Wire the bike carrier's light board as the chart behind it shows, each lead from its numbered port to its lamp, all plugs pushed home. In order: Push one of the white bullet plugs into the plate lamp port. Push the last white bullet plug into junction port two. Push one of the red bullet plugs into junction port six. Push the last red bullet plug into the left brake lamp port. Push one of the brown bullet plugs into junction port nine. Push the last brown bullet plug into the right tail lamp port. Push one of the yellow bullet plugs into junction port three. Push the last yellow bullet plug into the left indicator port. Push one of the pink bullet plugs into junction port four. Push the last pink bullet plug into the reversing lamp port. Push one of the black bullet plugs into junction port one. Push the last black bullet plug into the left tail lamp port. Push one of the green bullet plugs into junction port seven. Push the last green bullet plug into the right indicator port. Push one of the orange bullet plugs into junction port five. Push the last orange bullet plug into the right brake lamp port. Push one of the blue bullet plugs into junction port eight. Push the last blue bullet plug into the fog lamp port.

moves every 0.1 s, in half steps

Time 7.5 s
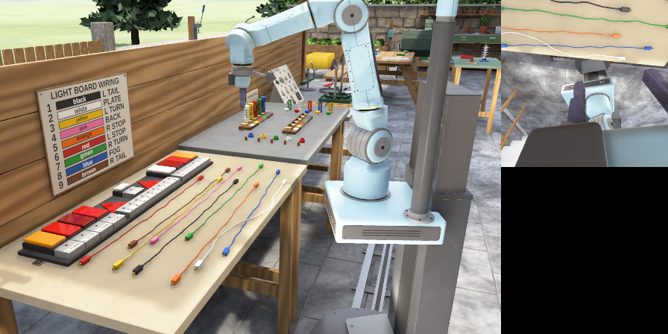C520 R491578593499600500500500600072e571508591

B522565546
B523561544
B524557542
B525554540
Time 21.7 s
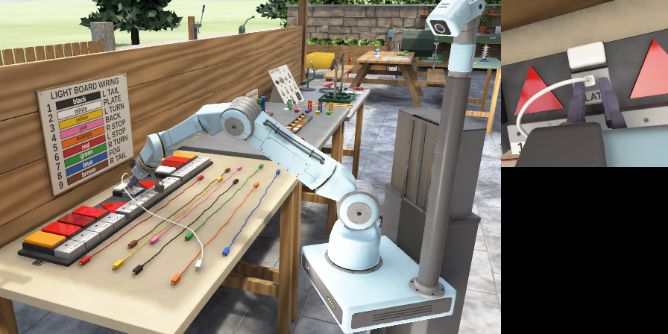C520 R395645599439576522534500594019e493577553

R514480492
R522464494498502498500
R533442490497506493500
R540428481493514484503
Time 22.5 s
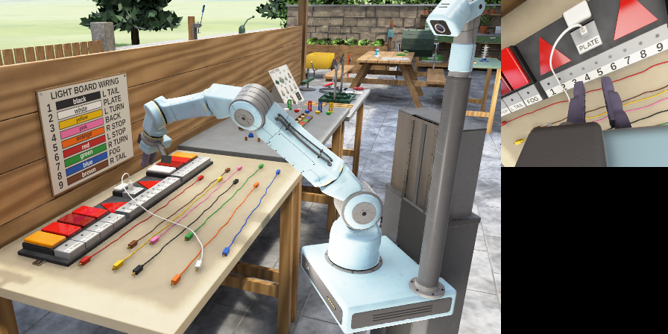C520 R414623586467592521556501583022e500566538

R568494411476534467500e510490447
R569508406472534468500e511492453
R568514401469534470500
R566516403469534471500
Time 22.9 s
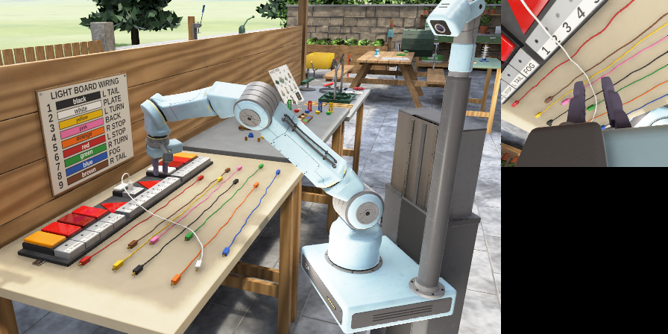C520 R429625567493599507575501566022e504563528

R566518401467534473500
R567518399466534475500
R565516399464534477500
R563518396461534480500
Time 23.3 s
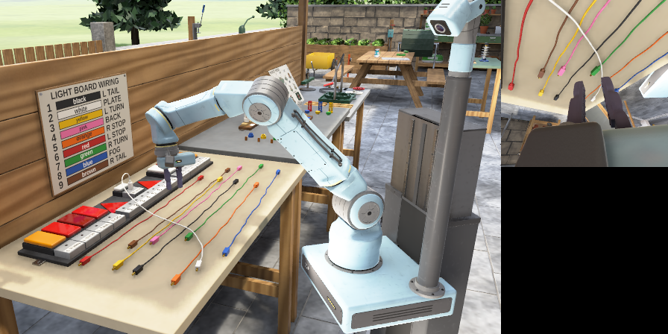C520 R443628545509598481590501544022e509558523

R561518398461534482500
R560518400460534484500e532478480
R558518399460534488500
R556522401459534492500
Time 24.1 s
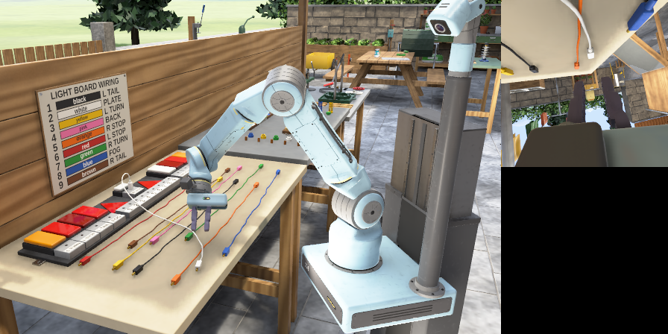C520 R465642506497569428600500497022e520551517

R508552469482514500500
R501536486490506500500e476522489
hold
R500504498
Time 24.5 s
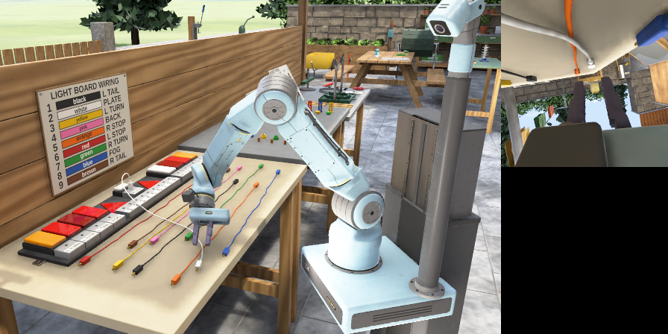C520 R465648503494564424600500492022e516556515

hold
hold
R500506490
R500512480
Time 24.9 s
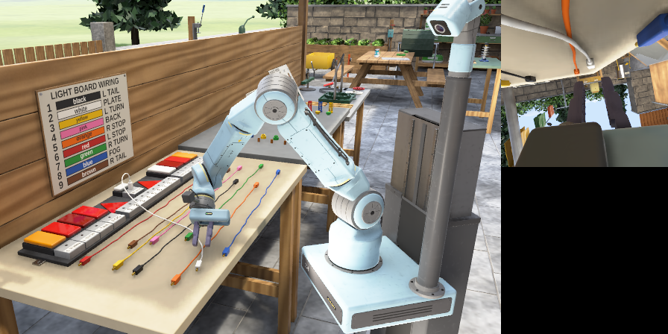C520 R465649502494564424600500492022e516556514

R500520469
R500524467
R500524467500498500500
R499520473
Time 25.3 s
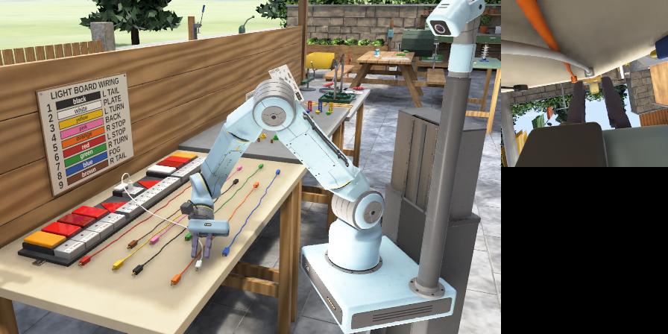C520 R465654495495564423600500493022e514558510

R498516481
R498510489500500500478
R503502496
R506500499
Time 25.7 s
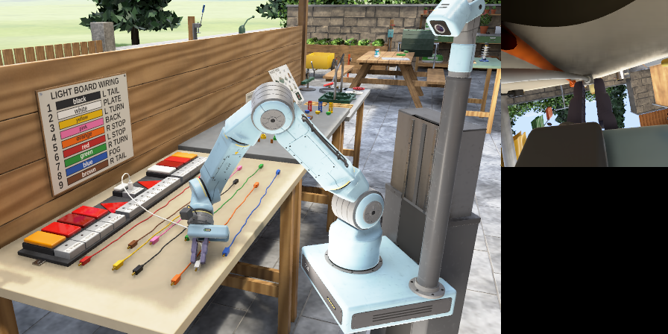C520 R466656493495564423600500493012e513560508

hold
hold
hold
R500484502504498501500
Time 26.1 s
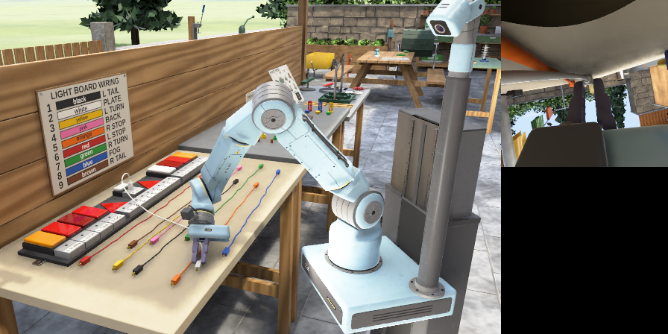C520 R466655493495564424600500493012e513560508

R499468504508492500500
R493450513518484500500
R482440527529476500500
R470440547536472503500
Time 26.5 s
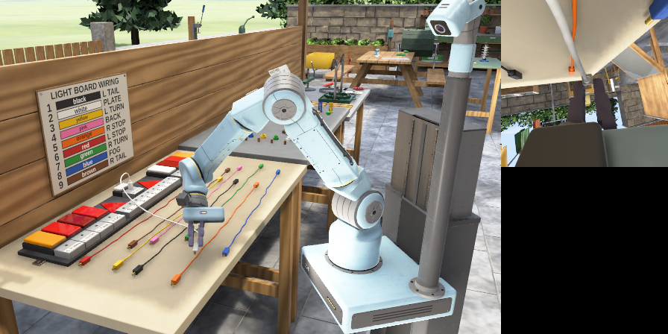C520 R463644497505576435600500507012e520554509

R462450560538470503500
R454458568538468505500
R449464574539466508500e480512500
R446470577540466512500e476516497
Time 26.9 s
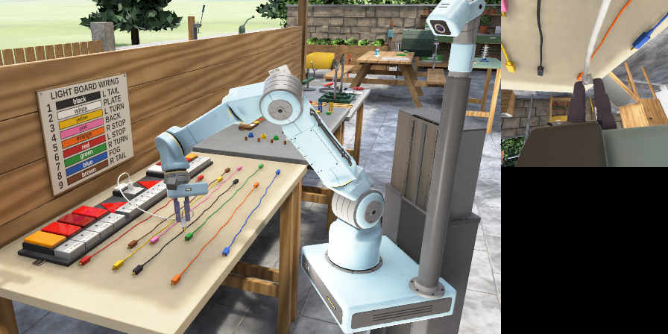C520 R453635513512592462595500531012e519555511

R444474577538466514500e476518499
R444476579536468515500
R442480576537468518500
R440482576535466521500
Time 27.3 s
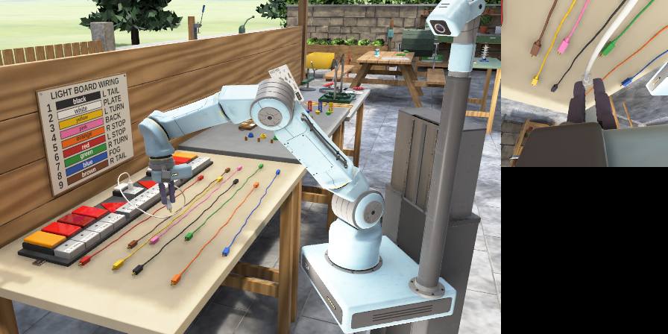C520 R440630529506599491584500554012e513558511

R440486578532466523500
R438490579532468525500
R438492578531468527500
R436496579529466530500
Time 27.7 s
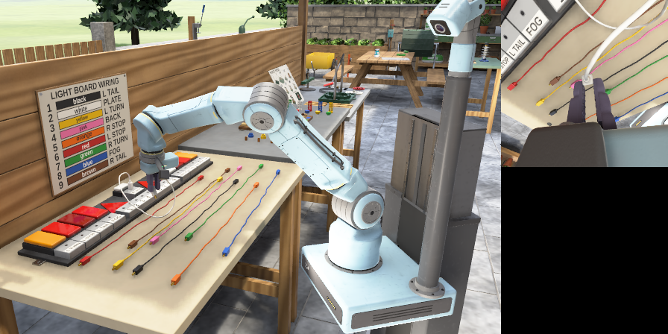C520 R426627546486598514569500573012e509561514

R436498577526466532500
R437504573524468533500
R435512573524466533500
R438524567520466534500
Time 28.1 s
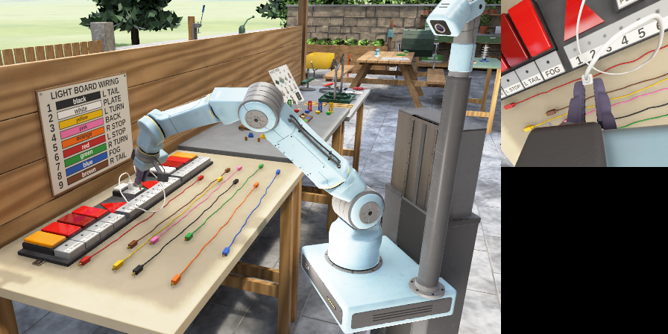C520 R412628562459588523548499588012e506562520

R442536558516470534500
R455546540513478529500
R469552524508484520500
R484544511504490511500
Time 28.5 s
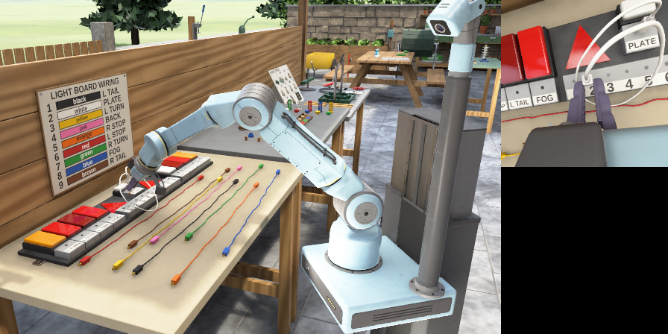C520 R403637570440577522534500594012e503564530

R493528505
R498514500
hold
hold
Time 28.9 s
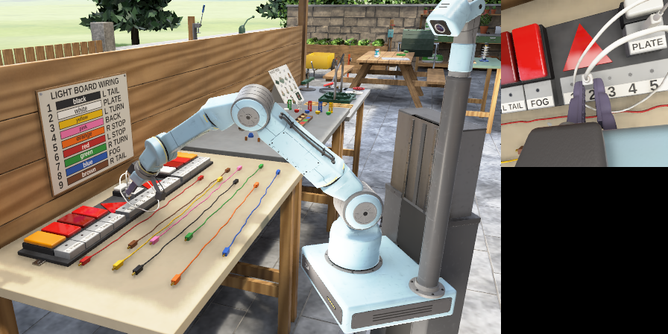C520 R403640570439577522533500594012e501565533

hold
R502508498502500500500
R504518499
R502522498502500500500
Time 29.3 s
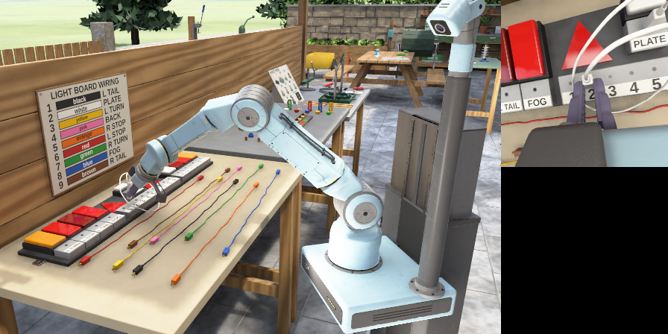C520 R403642570439576522534499594012e501565532

R500520500
R500520498
R502524500
R502528500
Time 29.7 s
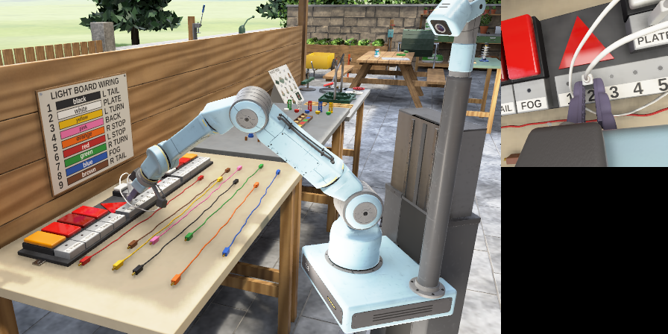C520 R403646570438575523533498594012e500566533

R500532500
R500532500
R500520500
R500510500
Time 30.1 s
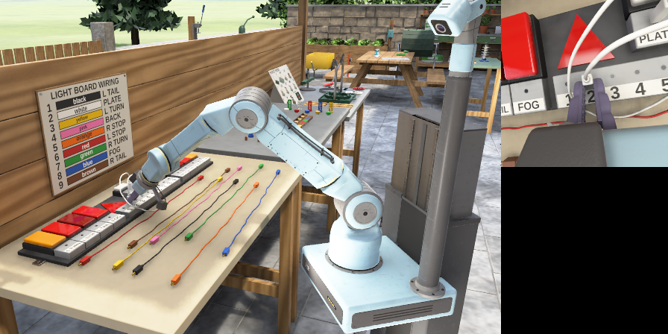C520 R403647570438575523533499594011e499567533

R500500500
R500496500
hold
hold
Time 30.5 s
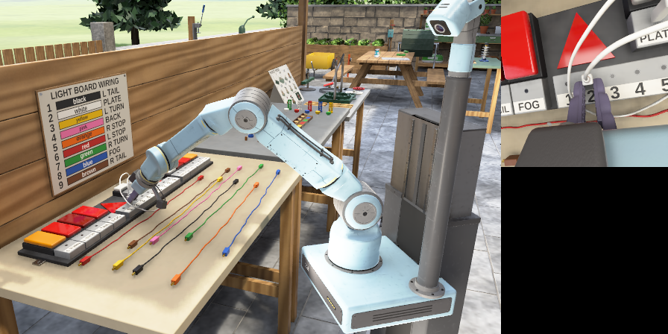C520 R403647570439576523533499594011e499567533

R502496498500500500510
R502496498500500500507
hold
R500502502
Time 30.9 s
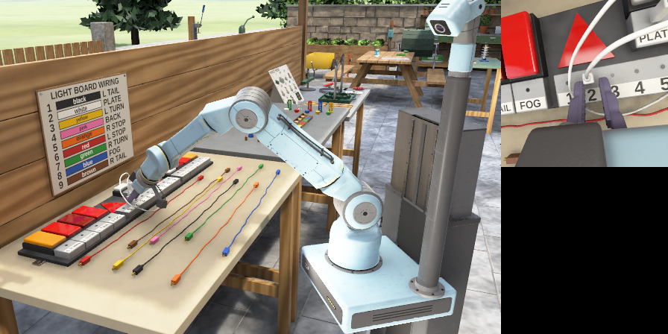C520 R403646570439576522533499594019e500566533

R500500498
R503494494
R508486491
R514478492
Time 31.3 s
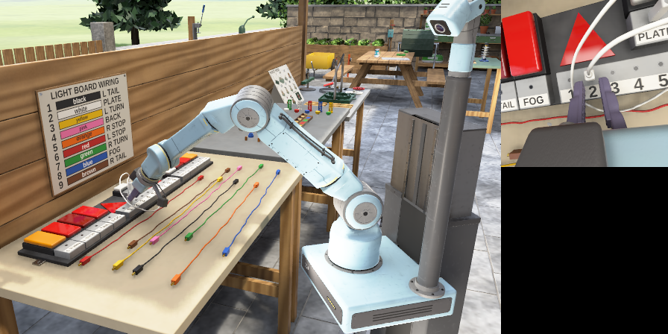C520 R404644568439576523534499594019e501565532

R520466490500498498500
R531446488497492493500
R537432487495482485503e542460506
R536430493493472474500e535468521
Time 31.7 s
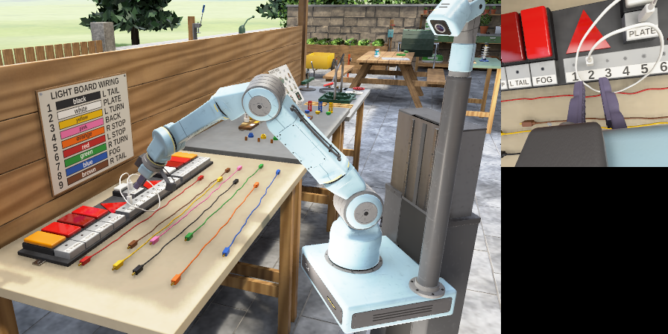C520 R411632566444581515524498597021e508558532

R536440503492466466500e523480539
R541452528493462462500
R543470549496460460500
R544490566499460461500
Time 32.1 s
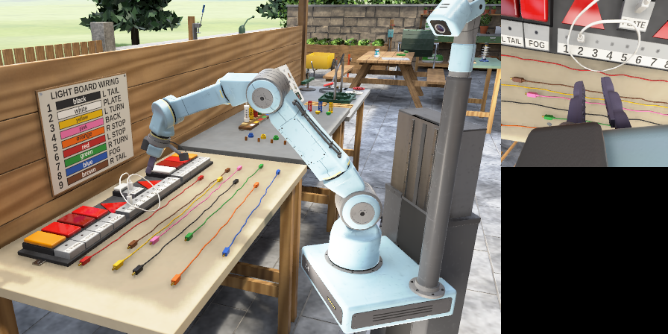C520 R420623573467594500495498600022e511556542

R543506574502460460500
R540514577505460462500
R539518581507460463500
R539516581510460461500
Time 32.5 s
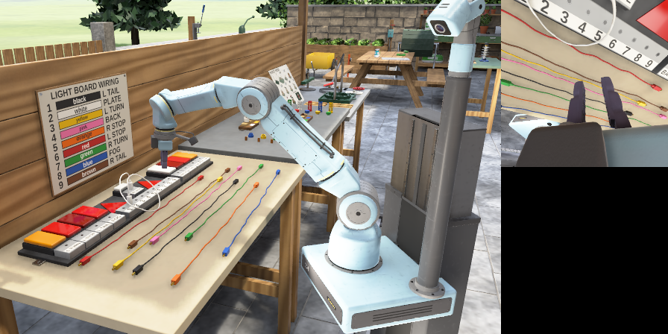C520 R429626591494600499466499594022e505563554

R537516581513462464500
R537518581517460465500
R539516581519460467500
R537516583523460468500
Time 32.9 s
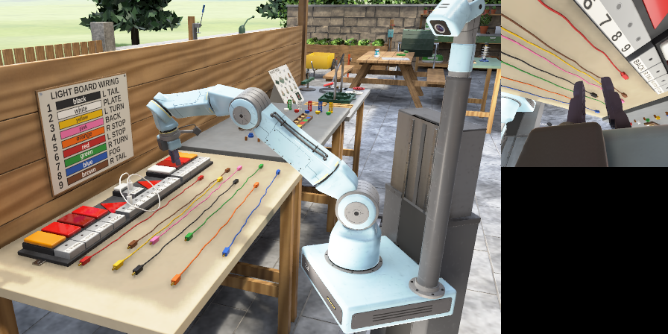C520 R437629609518597515439499579022e499571561

R536516585524460470500
R533518582526462472500
R532524584528460473500
R528532577529460477500
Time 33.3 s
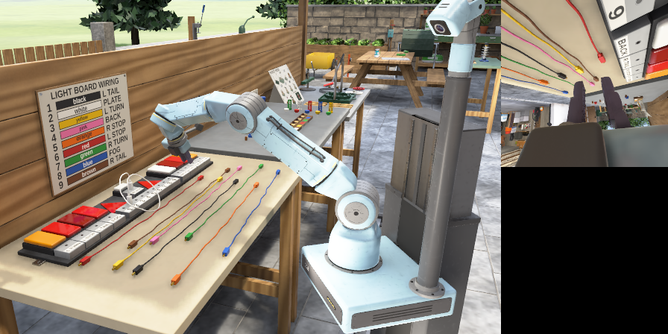C520 R443633625529588537421500561022e497575563

R524542566531462479500
R518554554532464484500
R511556537527470489500
R506548520516480493500
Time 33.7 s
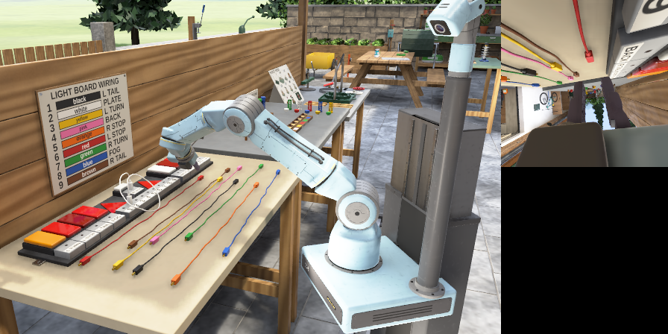C520 R447645638526573564407500537022e495577560

R502532509509490498500
hold
hold
R500500500500500500500
hold
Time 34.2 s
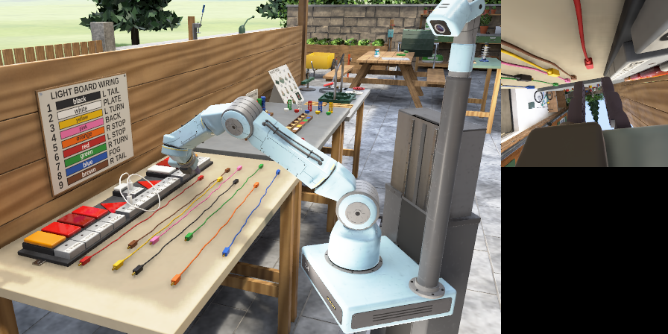C520 R448648638524571566406500535022e494578559

R501504504
R506510511
R509520518
R511528525
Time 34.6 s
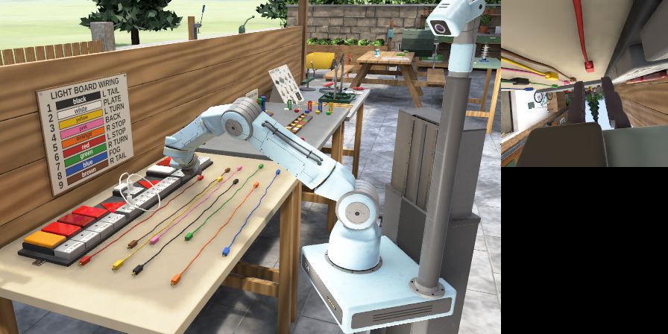C520 R449651641524571566406500535022e493579561

R511532527
R511526527
R508520520
R504514511
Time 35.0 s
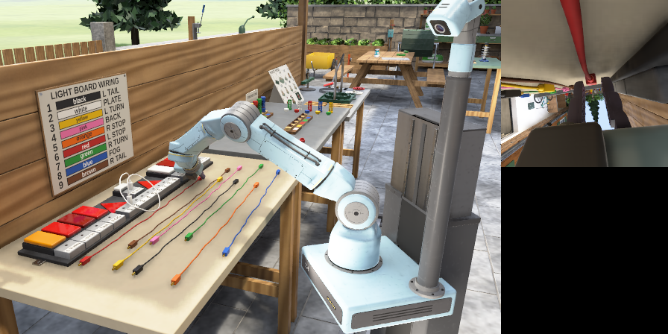C520 R451656646524571566406500535022e492582565

R501506506500500500478
R495502503
hold
hold
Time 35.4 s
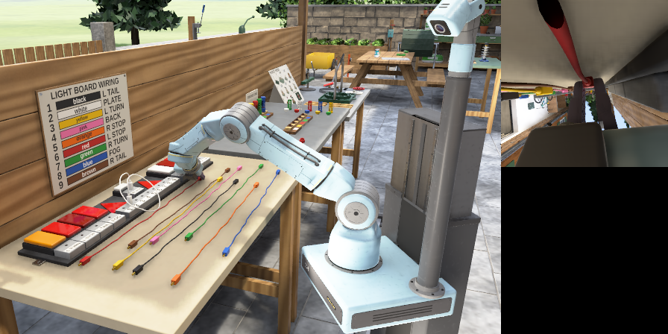C520 R450657647524571566406500535012e492583565

hold
hold
hold
R500488500496506501500
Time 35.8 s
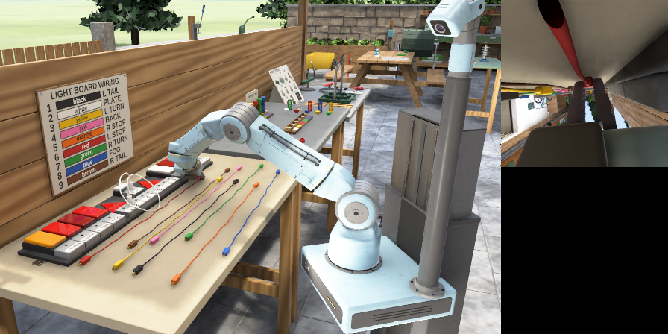C520 R450657647525571566406500535012e492583565

R501472496491512504500
R500456492482520511500
R497448485473528515500
R492450476470534519500
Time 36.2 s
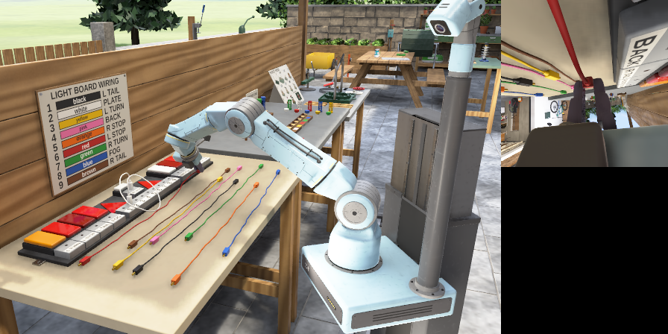C520 R450647644528582549414499551012e496580570

R488452465469538521500
R486458457469538522500
R483460452471538525500
R481464449472538527500
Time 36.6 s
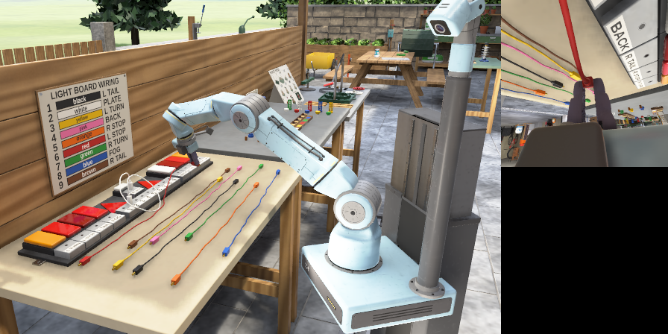C520 R447638634522595522432499573012e499578575

R476466446474540530500
R469470451478538530500
R461474452479538533500
R454476454483538535500
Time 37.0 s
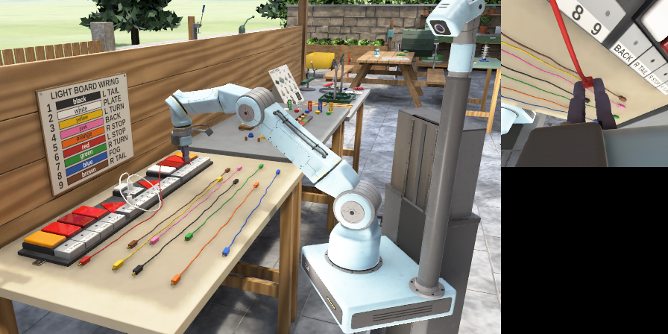C520 R439631624502600502455500589012e503573575

R453478458485538536500
R452482456489538537500
R454488456491538537500
R454492452493538537500e518462459
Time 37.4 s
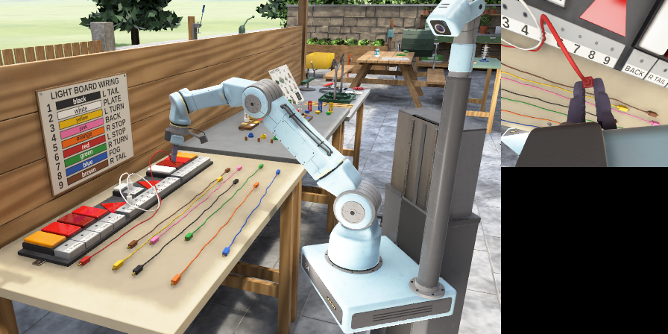C520 R429628614475597496483500598012e508566571

R456498453497536538500
R456502453501536539500
R459508457503538539500
R461520468505538538500
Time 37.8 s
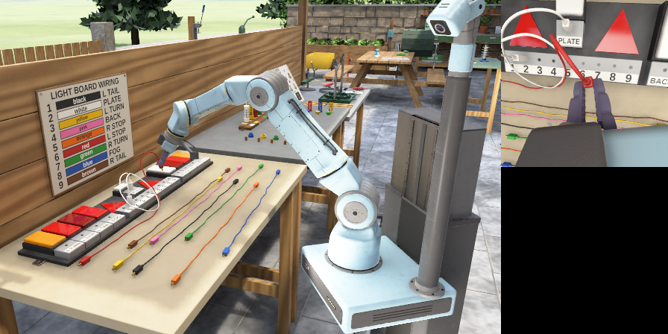C520 R420629604449586506511500599012e511559561

R465530479505536536500
R471540490508530532500
R478546498509526526500
R487538504505516515500
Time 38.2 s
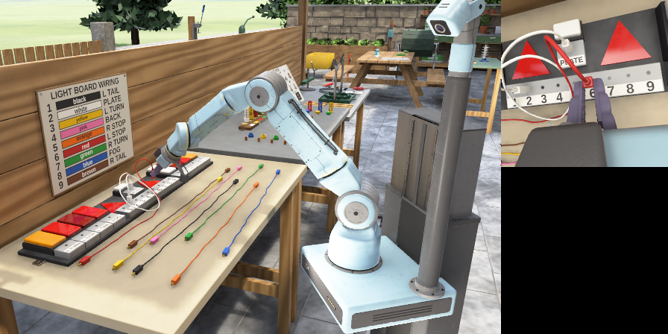C520 R415636602435573521530500595012e510559558

R493526505502508509500
R497514504
hold
hold
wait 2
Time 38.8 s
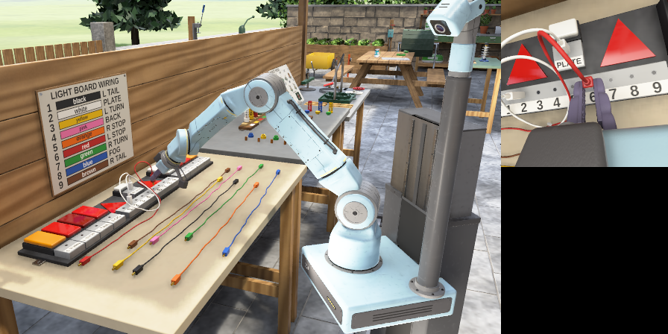C520 R414640602433571524534500594012e510560561

R498508502502500500500
R498518502502500502500
R498522502
R500518500
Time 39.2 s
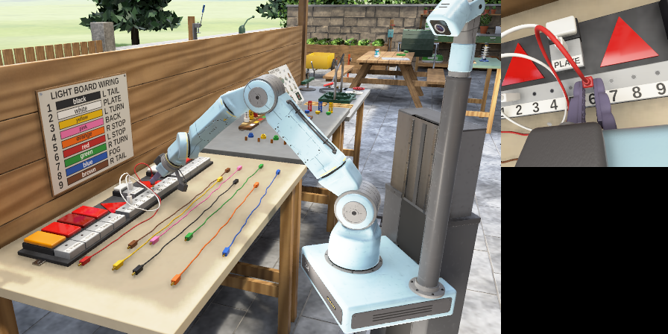C520 R413643603433570524534500594012e509562564

R498520498502498500500
R500524500
R500530500
R498536502
